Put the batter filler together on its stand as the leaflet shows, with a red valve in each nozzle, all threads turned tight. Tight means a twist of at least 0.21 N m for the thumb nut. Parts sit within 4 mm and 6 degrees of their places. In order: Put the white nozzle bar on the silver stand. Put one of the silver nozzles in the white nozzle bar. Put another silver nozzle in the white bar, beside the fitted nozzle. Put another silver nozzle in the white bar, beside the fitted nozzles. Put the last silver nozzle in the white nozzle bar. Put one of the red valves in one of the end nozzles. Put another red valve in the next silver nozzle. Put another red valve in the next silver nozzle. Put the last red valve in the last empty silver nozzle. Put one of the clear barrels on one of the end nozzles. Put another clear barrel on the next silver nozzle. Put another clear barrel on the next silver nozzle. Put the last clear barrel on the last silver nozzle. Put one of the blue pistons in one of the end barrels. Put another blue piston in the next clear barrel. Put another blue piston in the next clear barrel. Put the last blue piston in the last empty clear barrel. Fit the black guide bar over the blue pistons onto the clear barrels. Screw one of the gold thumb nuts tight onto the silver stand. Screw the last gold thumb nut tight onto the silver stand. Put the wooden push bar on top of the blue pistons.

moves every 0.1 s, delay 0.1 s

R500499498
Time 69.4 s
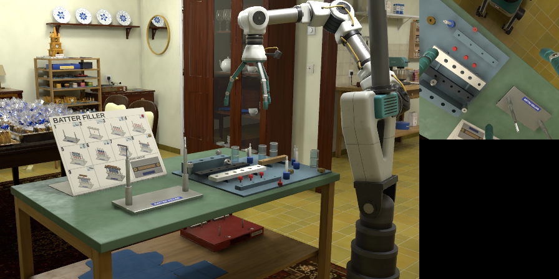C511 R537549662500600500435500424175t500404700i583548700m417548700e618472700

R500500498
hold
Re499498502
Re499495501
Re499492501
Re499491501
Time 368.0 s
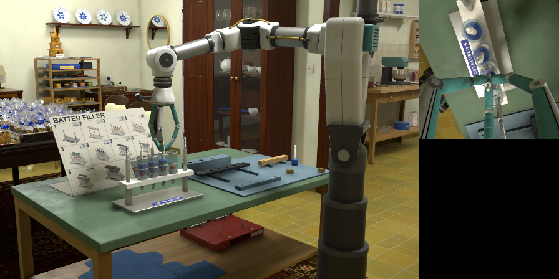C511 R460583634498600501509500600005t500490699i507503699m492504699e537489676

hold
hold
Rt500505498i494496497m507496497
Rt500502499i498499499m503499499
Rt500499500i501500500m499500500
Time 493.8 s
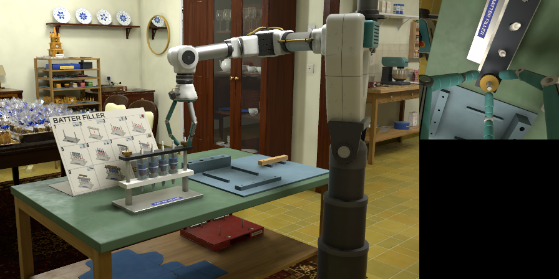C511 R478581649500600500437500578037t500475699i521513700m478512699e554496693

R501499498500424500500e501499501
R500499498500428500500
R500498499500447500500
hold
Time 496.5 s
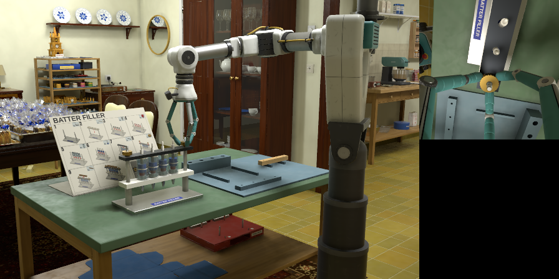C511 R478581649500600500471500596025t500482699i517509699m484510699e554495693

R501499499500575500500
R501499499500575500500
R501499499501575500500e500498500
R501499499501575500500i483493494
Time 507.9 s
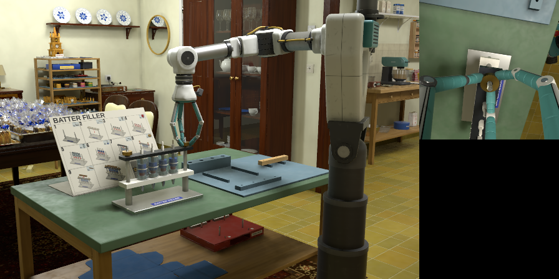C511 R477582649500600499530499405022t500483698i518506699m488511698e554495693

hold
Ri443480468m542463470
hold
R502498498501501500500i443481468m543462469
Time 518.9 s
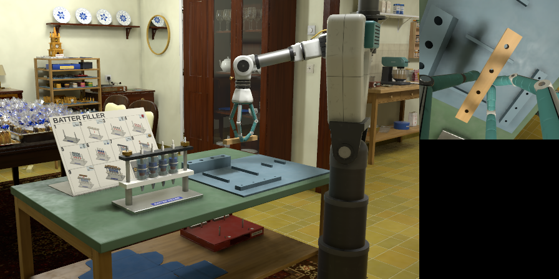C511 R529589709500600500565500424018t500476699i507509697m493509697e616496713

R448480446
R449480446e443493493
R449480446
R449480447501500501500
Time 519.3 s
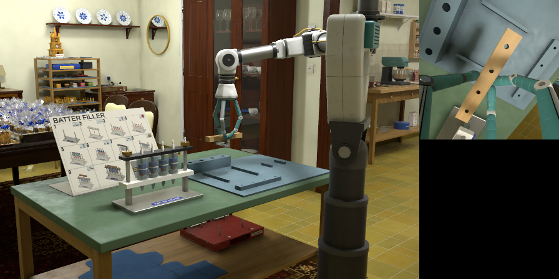C511 R512583693499600500565501424018t500476699i507509697m493509697e598495712

R448479446
R448480446
R448480446
R448480446
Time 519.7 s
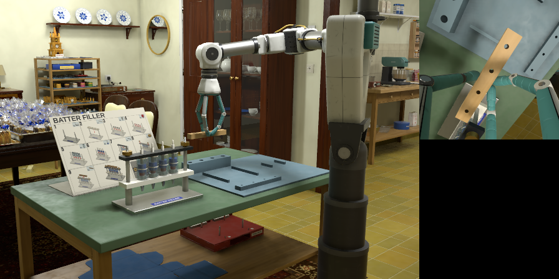C511 R496577676499600501565501424018t500476699i507509697m493509697e579492707

R449480446
R449479446
R449480446501500501500
R449480447e446490457
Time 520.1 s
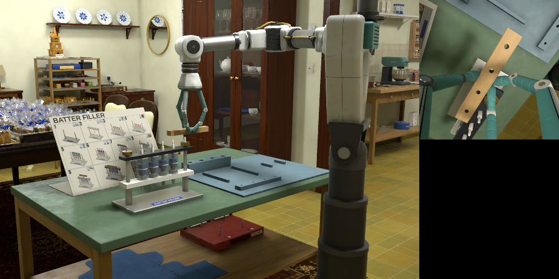C511 R479572660499600501565501424018t500476699i507509697m493509697e560491697

R448480446
R449481447
R452486449
R464503461
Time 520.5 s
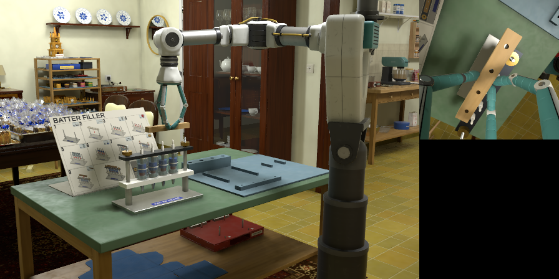C511 R462566644499600502565502424018t500476699i507509697m493509697e542488683

R477519475
R490523488
hold
hold
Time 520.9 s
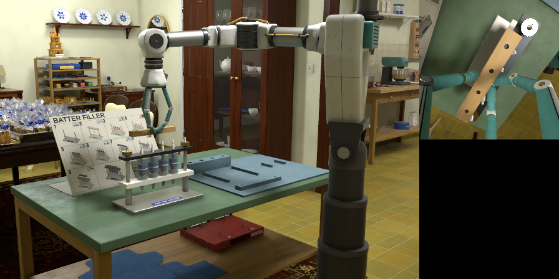C511 R453569634499600502565502424018t500476699i507509697m493509697e534490672

hold
hold
hold
hold
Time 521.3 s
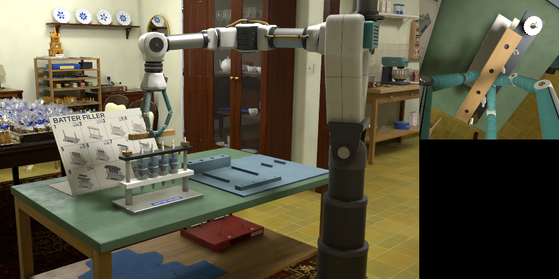C511 R453571634498600502565503424018t500476699i507509697m493509697e534491672

R506499492501500500500
R511500487
R514501483502499500500
R513502484
R510502489
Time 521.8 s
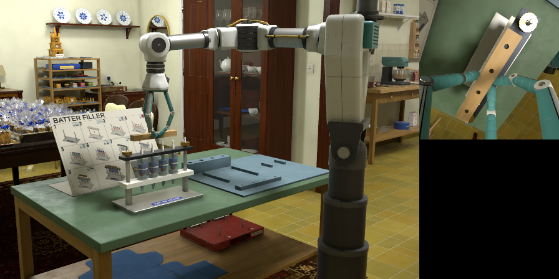C511 R455571631498600503566503425018t500476699i507509697m493509697e534490672

R505504493
R503505497
R501507498
R501508498
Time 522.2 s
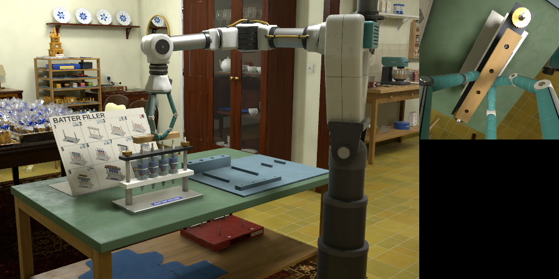C511 R457572629498600503566504425018t500476699i507509697m493509697e534491672

R501509498
R501510498
R500510499
R500507499
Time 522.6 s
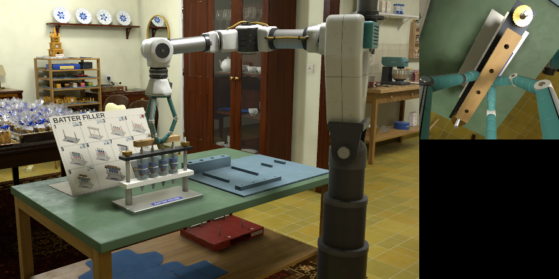C511 R457575628498600503566504425018t500476699i507509697m493509697e534492672

hold
hold
R501499498
hold
hold
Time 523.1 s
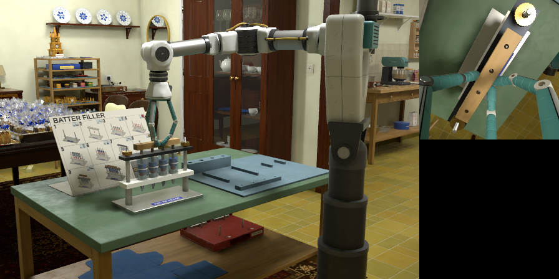C511 R457578629498600503566504425018t500476699i507509697m493509697e534493672

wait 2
Rt500506499i498496499m503496499
Rt500501500i500500501m500500501
Rt500499500i501500500m499500500
Rt500499500i502501500m498501500
Rt500498499m498501499
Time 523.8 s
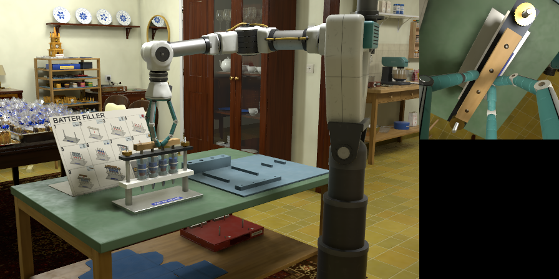C511 R457578628498600503566504425020t500474700i508510698m492510697e534493672

Rt500498500i503501500m497501500
Rt500492500i513505501m487505501
Ri516506502m485505502
Rt500496500m487504502
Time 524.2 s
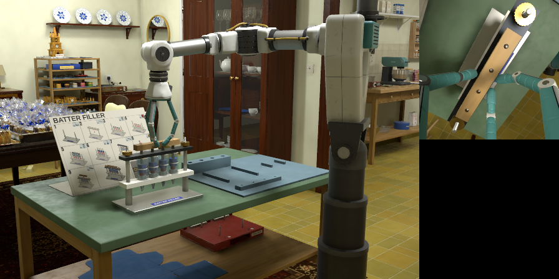C511 R457578628498600503566504425035t500469699i516513698m484513698e534493672

Rt500501500i507502501m493502501
R501492499t500502500
R501479499i502500500m498501500
R503466496t500499500i503501500m497501500
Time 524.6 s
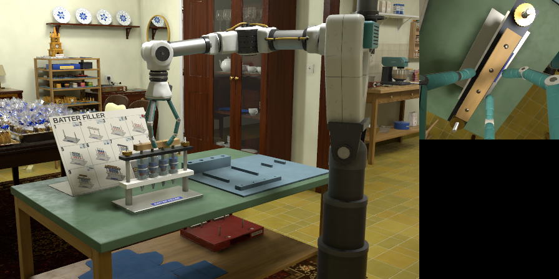C511 R457577629498600503566504425049t500468699i526516699m474516699e534493672

R506458492
R512454485t500495500i505503500m495502500
R519450477m496502500
R521456476
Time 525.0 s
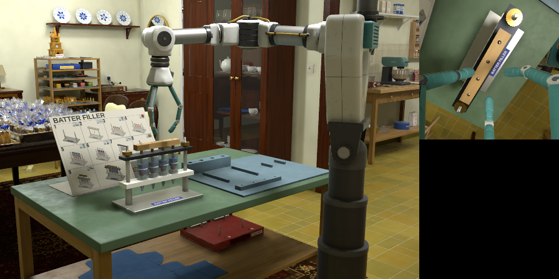C511 R459564626498600503566504425057t500465699i530518699m470517699e535488673

R516471482
R509486490
hold
hold
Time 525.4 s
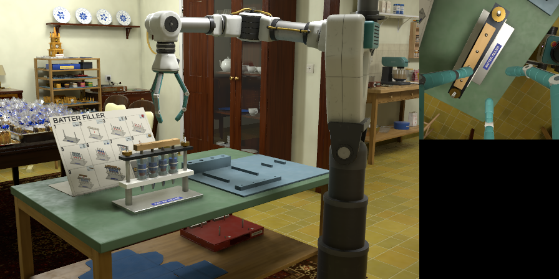C511 R464555621498600504566504425061t500463699i532519699m468518699e535482673

hold
hold
hold
hold
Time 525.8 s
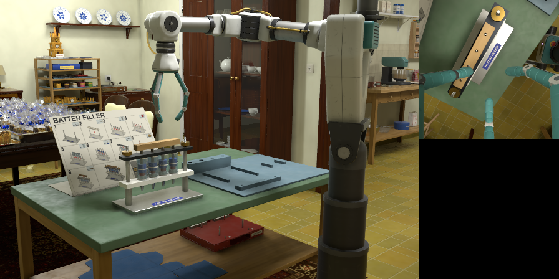C511 R464555621498600503566504425061t500463699i532519699m468518699e535482673

hold
hold
hold
hold
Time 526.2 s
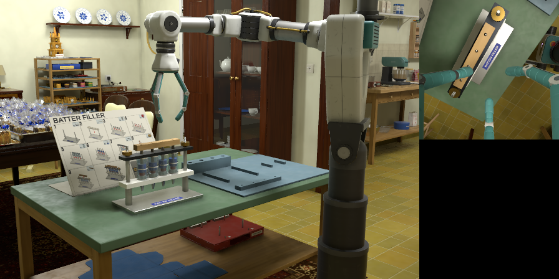C511 R464555621498600503566504425061t500463699i532519699m468518699e535482673

done
